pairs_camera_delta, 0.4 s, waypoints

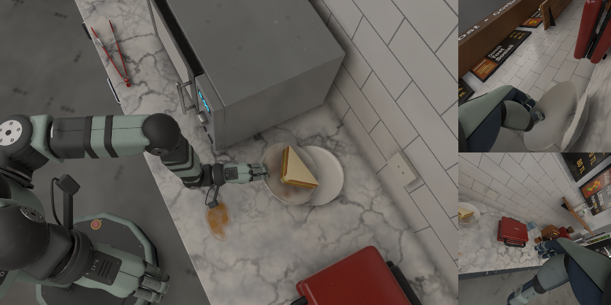R -144 176 606, -1 36 93, 95 30 -11, 81, tips 13 -10 103, 18 89 104, 3 90 105, -11 90 102. L 101 64 1148, 86 -3 51, -50 13 85, 0, tips 13 -36 103, 17 -46 105, 2 -43 104, -11 -42 102. Camera 1181, 1 -36 -93

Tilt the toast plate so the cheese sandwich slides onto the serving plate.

R: position x=-1 y=+1 z=+0 rotation rx=+0.1 ry=+0.1 rz=+0.0 | L: position x=+11 y=-4 z=-3 rotation rx=+0.5 ry=-1.2 rz=-1.8 thumb thumb_x=+3 thumb_y=-36 thumb_z=-24 index index_x=-1 index_y=+25 index_z=-14 middle middle_x=+2 middle_y=+9 middle_z=-6 ring ring_x=+2 ring_y=+7 ring_z=-3
